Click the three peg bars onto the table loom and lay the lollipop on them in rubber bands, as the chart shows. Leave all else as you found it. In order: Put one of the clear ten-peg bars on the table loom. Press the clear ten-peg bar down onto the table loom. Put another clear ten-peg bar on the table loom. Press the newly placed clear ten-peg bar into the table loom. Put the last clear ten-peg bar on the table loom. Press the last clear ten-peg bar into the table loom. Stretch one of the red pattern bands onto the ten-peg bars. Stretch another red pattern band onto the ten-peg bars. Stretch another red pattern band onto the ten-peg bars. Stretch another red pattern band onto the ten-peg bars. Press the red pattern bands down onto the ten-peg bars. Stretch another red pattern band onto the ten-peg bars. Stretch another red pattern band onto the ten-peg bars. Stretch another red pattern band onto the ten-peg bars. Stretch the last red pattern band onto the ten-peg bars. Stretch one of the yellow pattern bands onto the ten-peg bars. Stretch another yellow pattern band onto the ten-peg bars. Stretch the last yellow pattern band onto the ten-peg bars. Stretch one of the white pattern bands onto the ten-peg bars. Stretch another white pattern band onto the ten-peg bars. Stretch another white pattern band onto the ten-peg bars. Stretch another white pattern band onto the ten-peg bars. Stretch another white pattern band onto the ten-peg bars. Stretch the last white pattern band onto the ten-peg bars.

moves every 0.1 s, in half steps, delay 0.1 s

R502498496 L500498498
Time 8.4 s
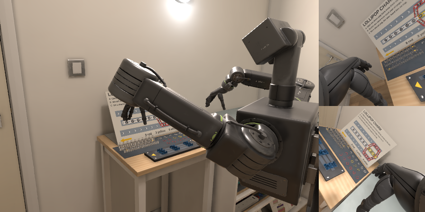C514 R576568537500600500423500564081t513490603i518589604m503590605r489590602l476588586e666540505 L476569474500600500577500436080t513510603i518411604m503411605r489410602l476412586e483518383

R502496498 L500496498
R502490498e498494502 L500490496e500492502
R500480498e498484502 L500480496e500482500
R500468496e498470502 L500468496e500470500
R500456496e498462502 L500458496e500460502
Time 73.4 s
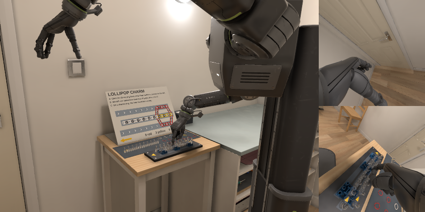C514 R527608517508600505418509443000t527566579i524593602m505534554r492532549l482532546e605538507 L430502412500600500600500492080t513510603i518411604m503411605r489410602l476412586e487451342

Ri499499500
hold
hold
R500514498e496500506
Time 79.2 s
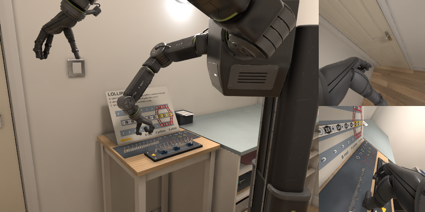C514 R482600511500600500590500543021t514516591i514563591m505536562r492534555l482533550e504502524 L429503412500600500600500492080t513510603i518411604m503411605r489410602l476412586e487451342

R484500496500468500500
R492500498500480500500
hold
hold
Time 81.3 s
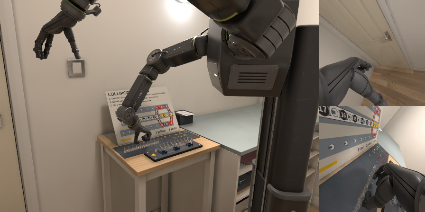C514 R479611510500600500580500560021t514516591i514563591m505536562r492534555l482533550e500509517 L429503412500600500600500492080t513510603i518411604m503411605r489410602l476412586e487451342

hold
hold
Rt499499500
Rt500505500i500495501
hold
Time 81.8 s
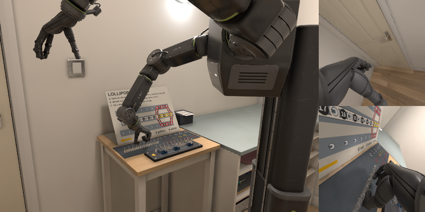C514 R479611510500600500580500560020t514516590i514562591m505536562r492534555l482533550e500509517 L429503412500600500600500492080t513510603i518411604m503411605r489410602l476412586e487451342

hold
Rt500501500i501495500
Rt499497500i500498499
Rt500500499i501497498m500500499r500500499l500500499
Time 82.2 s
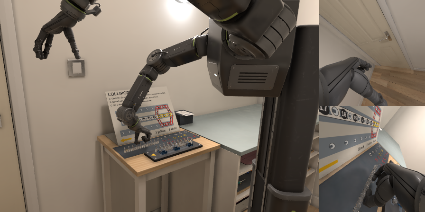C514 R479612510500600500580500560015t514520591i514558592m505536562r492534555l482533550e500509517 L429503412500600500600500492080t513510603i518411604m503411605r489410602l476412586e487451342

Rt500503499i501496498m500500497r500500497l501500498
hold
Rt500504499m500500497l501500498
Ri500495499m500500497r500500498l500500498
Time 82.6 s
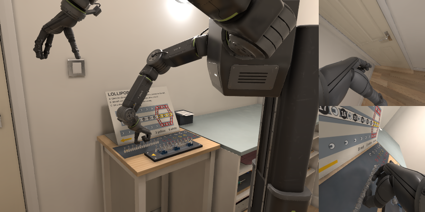C514 R479612510500600500580500560014t515520590i515557591m505536560r492534553l482533549e500509517 L429503412500600500600500492080t513510603i518411604m503411605r489410602l476412586e487451342

Rr500500498l500500498
Rm500500497r500500498l500500498
R502502500
Rm500500498r500501498l500501498
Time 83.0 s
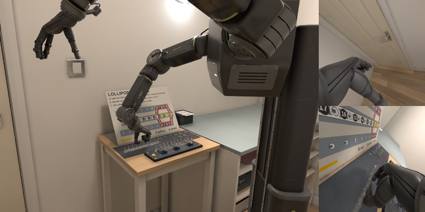C514 R479612510500600500580500560014t515520590i514557592m505536557r492534551l482533546e500509517 L429503412500600500600500492080t513510603i518411604m503411605r489410602l476412586e487451342

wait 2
R502500500m500501499r499501499l500501499
R502492500
R502484500
R502472500t499501499i501495498
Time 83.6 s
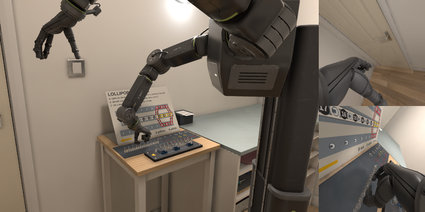C514 R479612510500600500580500560014t515521590i514557592m505537554r491535549l482534544e500509517 L429503412500600500600500492080t513510603i518411604m503411605r489410602l476412586e487451342

R504458498i501496498m500500501l500500501
R504440498t499500500m500500502r500500501
R504436498500504500500
R504442498500510500500r500500502l501499501
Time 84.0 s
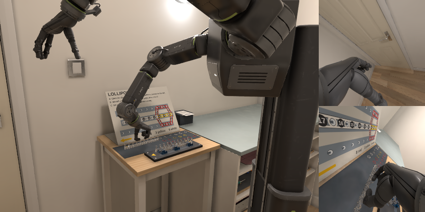C514 R479606510500600500580500560015t514520590i514557592m505537555r491535549l482535545e501505520 L429503412500600500600500492080t513510603i518411604m503411605r489410602l476412586e487451342

R508458498500520498500
R510470496500532500500t500502499
R514482496500542500500t500504499i500495499
R516488496500548500500r500500499
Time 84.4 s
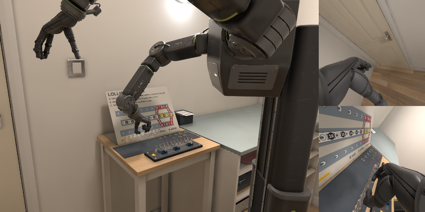C514 R480598510500600500585500552015t514520591i515557592m505537556r491535551l482534546e503500523 L429503412500600500600500492080t513510603i518411604m503411605r489410602l476412586e487451342

R518492496500550500500e512502512
R518496496500552500500t500503498e510502510
R518496496500552500500
R518498494500552500500
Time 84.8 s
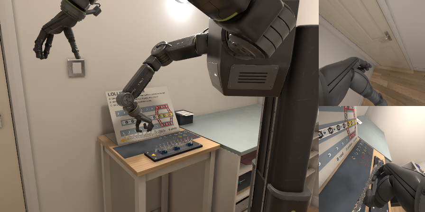C514 R483596510500600501596500526014t514520591i514556592m505537556r491535550l482534545e506500526 L429503412500600500600500492080t513510603i518411604m503411605r489410602l476412586e487451342

R516498494500550500500t500502499i501496498
R516498496500550500500
R516498496498550500500r500500501
R518496496498552500500m500499501
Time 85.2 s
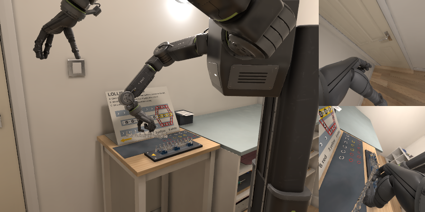C514 R485596509500600501600500501014t515520591i514557593m505537556r491535550l482534545e509500529 L429503412500600500600500492080t513510603i518411604m503411605r489410602l476412586e487451342

R518498496498552500500
R516498496500552500500
R514498496500550500500
R514496494500550500500
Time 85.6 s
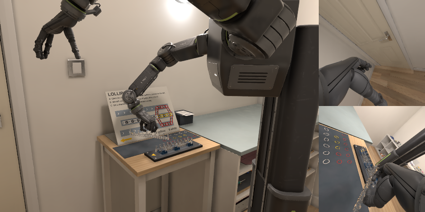C514 R488596508500600500595500468014t515520591i514557592m505536557r492535551l482534546e514501532 L429503412500600500600500492080t513510603i518411604m503411605r489410602l476412586e487451342

R514496496500550500500
R514498496500552500500
R514498496500552500500
R512498496500552500500
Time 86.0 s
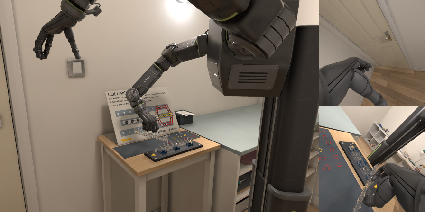C514 R489596508500600501581500442014t515520591i514557592m505536557r492535551l482534546e519501536 L429503412500600500600500492080t513510603i518411604m503411605r489410602l476412586e487451342

R510498496500550500500
R510498496500550500500
R512498496498550502500
R512498496500552502500e534494517
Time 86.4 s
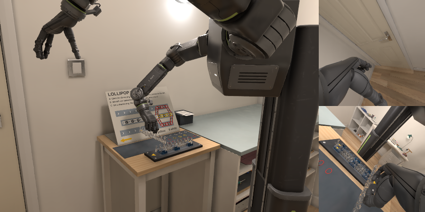C514 R491596507501600501561500420014t515520591i514557592m505536557r492535551l482534546e525501539 L429503412500600500600500492080t513510603i518411604m503411605r489410602l476412586e487451342

R512496496500552502500e536490517
R510496496500552500500
R510496496498550500500
R510498496498550500500
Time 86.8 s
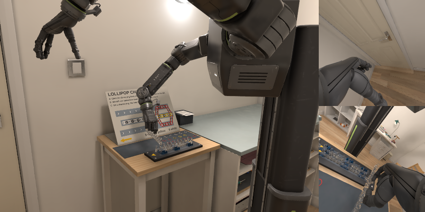C514 R493596507500600501534501406014t515520591i514557592m505536557r492535551l482534546e531499543 L429503412500600500600500492080t513510603i518411604m503411605r489410602l476412586e487451342

R510498496500550500500
R510498496500548500500
R510498498500544500500
R508498498500536500500
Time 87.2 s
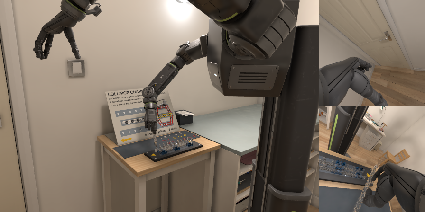C514 R494595507501600500506500400014t515520591i514557592m505536557r492535551l482534546e538498545 L429503412500600500600500492080t513510603i518411604m503411605r489410602l476412586e487451342

R506498498500528502500
R504498498500520502500
hold
hold
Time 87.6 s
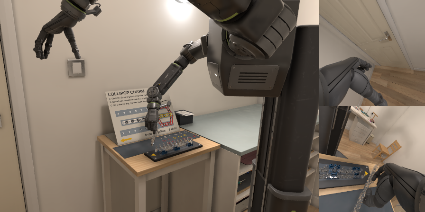C514 R495595507500600500488500401014t515520591i514557592m505536557r492535551l482534546e543498546 L429503412500600500600500492080t513510603i518411604m503411605r489410602l476412586e487451342

R502498498500502500500
hold
hold
hold
Re508510500
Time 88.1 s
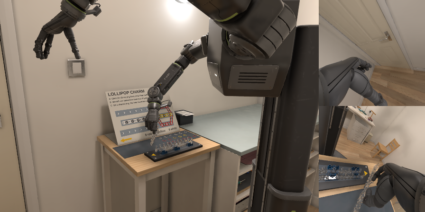C514 R495595507500600500485500401014t515520591i514557592m505536557r492535551l482534546e543498546 L429503412500600500600500492080t513510603i518411604m503411605r489410602l476412586e487451342

Re514520500
Re520526500
R502498498e522526500
Re524524500
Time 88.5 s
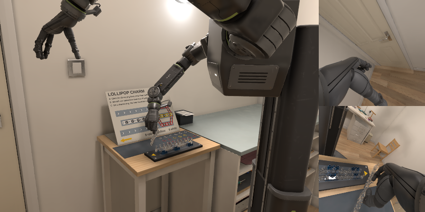C514 R495595506500600500486500401014t515520591i514557592m505536557r492535551l482534546e545500546 L429503412500600500600500492080t513510603i518411604m503411605r489410602l476412586e487451342

Re520526498
Re520526498
Re522524498
Re522528496
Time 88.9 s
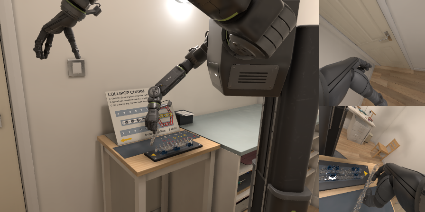C514 R495595506500600500486500401014t515520591i514557592m505536557r492535551l482534546e549504546 L429503412500600500600500492080t513510603i518411604m503411605r489410602l476412586e487451342

Re522532494
Re524532494
Re524536492
Re526540490
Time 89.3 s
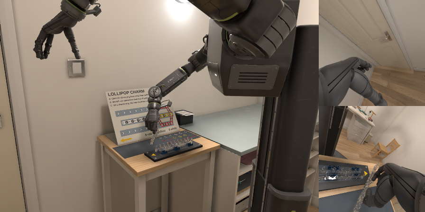C514 R495595506500600500486500401014t515520591i514557592m505536557r492535551l482534546e553508545 L429503412500600500600500492080t513510603i518411604m503411605r489410602l476412586e487451342

Re530546486
Re534556479
R502498498e538564473
Re539574465
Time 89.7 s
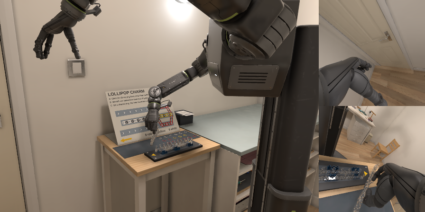C514 R495595506500600500486500401014t515520591i514557592m505536557r492535551l482534546e558515544 L429503412500600500600500492080t513510603i518411604m503411605r489410602l476412586e487451342

Re537582457
Re527566464
hold
Rt499503498i500495498m500501499r500500499
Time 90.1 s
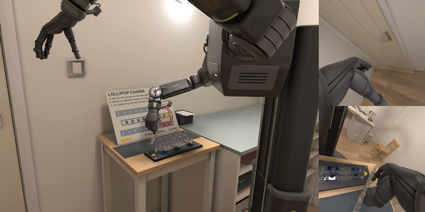C514 R495595506500600499485500401014t515520591i514557592m505536557r492535551l482534546e564527538 L429503412500600500600500492080t513510603i518411604m503411605r489410602l476412586e487451342

hold
Ri501495498
hold
R502498498
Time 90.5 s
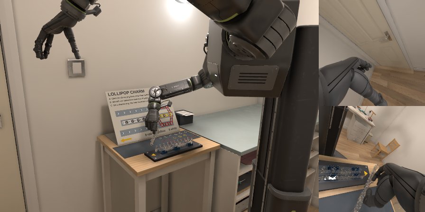C514 R495595507500600500485500401014t514521591i514557592m505537556r492535550l482534545e565529537 L429503412500600500600500492080t513510603i518411604m503411605r489410602l476412586e487451342

R506498498500504500500
R512498496500510500500
R524500492500520500500
R540500487500530500500
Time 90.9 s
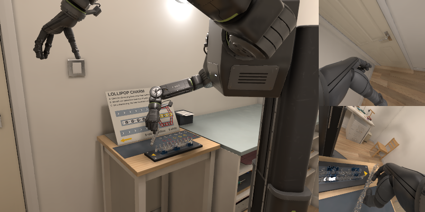C514 R496595506500600500482500402014t514521591i514557592m505537556r492535550l482534545e566528537 L429503412500600500600500492080t513510603i518411604m503411605r489410602l476412586e487451342

R550500485500540500500
R558500483500546500500i501494498r500500499l500501499
R560500481500550500500m500500499e578470493
R560500481500550500500r500501499e584478483
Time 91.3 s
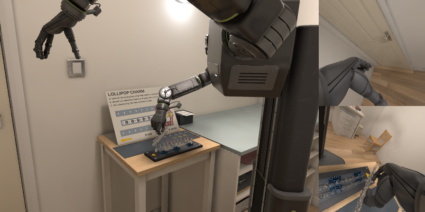C514 R503596504500600500460500408014t514521591i515557593m505537556r492535550l482534545e575523538 L429503412500600500600500492080t513510603i518411604m503411605r489410602l476412586e487451342

R560500481500550500500m500500498r500501499
R560502481500550500500l500500499
R560502481500548500500
R556502483500546500500
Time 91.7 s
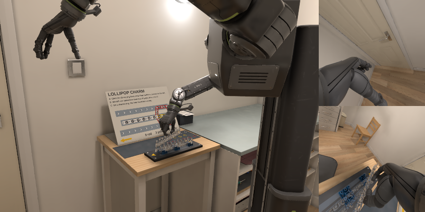C514 R513596501500600499436500424014t514521591i515557593m505537554r492536549l482534544e590520534 L429503412500600500600500492080t513510603i518411604m503411605r489410602l476412586e487451342

R548502485500540500500e579512439
R540506487502534500500e571526429
R528520490502522500500e547532439
R516532494
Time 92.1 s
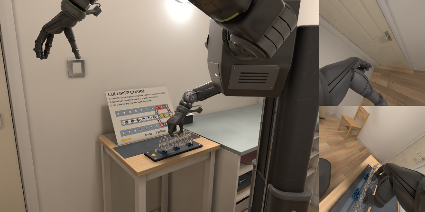C514 R521597499500600499420500440014t514521591i515557593m505537554r492536549l482534544e603522525 L429503412500600500600500492080t513510603i518411604m503411605r489410602l476412586e487451342

R508536496500506500500
R504532498500502500500
R502522500
hold
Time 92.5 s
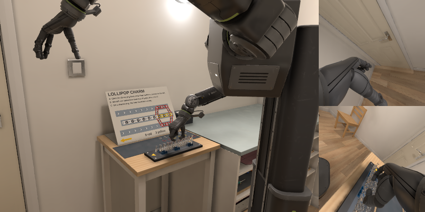C514 R522603499500600500418500443014t514521591i515557593m505537554r492536549l482534544e606526519 L429503412500600500600500492080t513510603i518411604m503411605r489410602l476412586e487451342

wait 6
R502498498
hold
hold
R502502498502502500500t501503499i501493497
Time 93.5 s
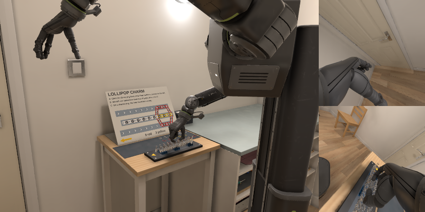C514 R522604499500600500418500443014t514521591i515557593m505537554r492536549l482534544e606527519 L429503412500600500600500492080t513510603i518411604m503411605r489410602l476412586e487451342

R502506498502504502500
R502510498
R500512498502502502500
R500510498
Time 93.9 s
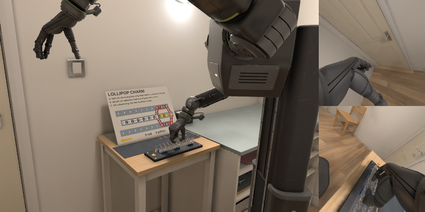C514 R522605499500600501417500444014t515520591i515557593m505537554r492536549l482534544e606527518 L429503412500600500600500492080t513510603i518411604m503411605r489410602l476412586e487451342

R500508498
hold
R502502498
hold
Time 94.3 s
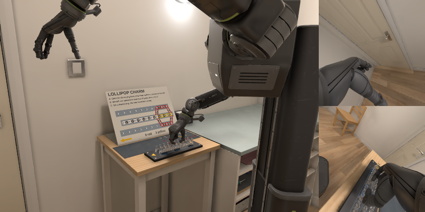C514 R522606499499600501417500444014t515520591i515557592m505537554r492536549l482534544e606529517 L429503412500600500600500492080t513510603i518411604m503411605r489410602l476412586e487451342

hold
hold
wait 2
R502498498
R502494498
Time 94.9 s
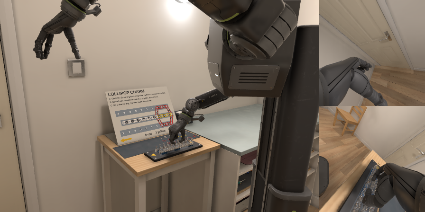C514 R522606499499600501417500444014t515520591i515557592m505537554r492536549l482534544e606529517 L429503412500600500600500492080t513510603i518411604m503411605r489410602l476412586e487451342

hold
R502494500
hold
hold
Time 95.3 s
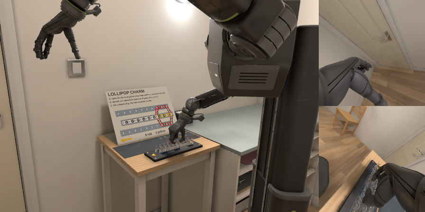C514 R522605499499600501417500445014t515520591i515557592m505537554r492536549l482534544e606528517 L429503412500600500600500492080t513510603i518411604m503411605r489410602l476412586e487451342

R502498498
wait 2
R500498500500498500500
hold
R500500500500496500500
R502504500t498504498
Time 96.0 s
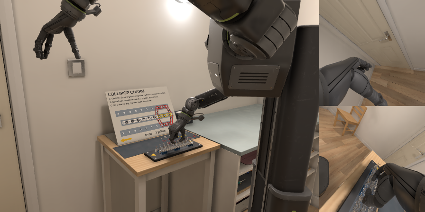C514 R522605499499600501417500444014t515520591i515557592m505537554r492536549l482534544e606528518 L429503412500600500600500492080t513510603i518411604m503411605r489410602l476412586e487451342

R502506500
R502506500
hold
hold
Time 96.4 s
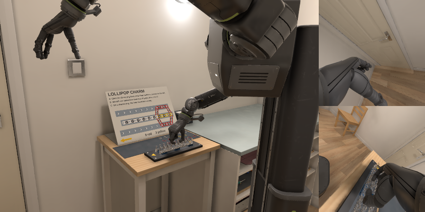C514 R522606499499600501418500443014t515520591i515557592m505537554r492536549l482534544e605528518 L429503412500600500600500492080t513510603i518411604m503411605r489410602l476412586e487451342

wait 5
R502498498
R502494498
R502492498
Rt500503499i501494498
Rt500502499i500495498m500500501l500500501
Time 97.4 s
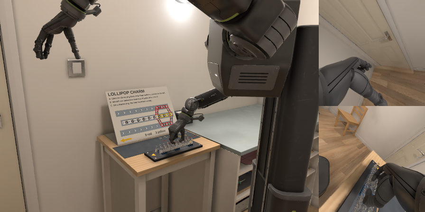C514 R522606499499600501418500443014t514520591i515557592m505537554r492536549l482534544e605528518 L429503412500600500600500492080t513510603i518411604m503411605r489410602l476412586e487451342

Rm500500502r500499501
Rl501500502
Rm500500502r500499502
hold
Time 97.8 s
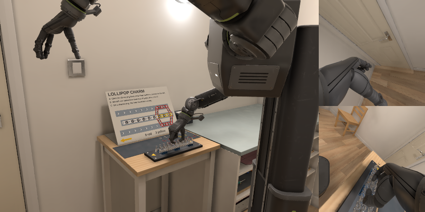C514 R522605499499600501418500443014t515520591i514557592m505537556r492535549l482534545e606528518 L429503412500600500600500492080t513510603i518411604m503411605r489410602l476412586e487451342

R502500500500502502500
R502502500
R502506498500504500500
R502506498502502500500
Re496502502
